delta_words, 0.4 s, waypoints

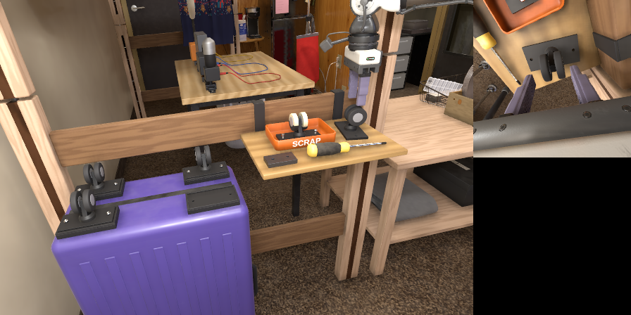R 293 264 763, 1 100 -1, -1 1 100, 54. Base. Camera 1101, -3 48 87, 100 7 0

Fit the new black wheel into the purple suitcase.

R right 1 down 48 tipaway 0
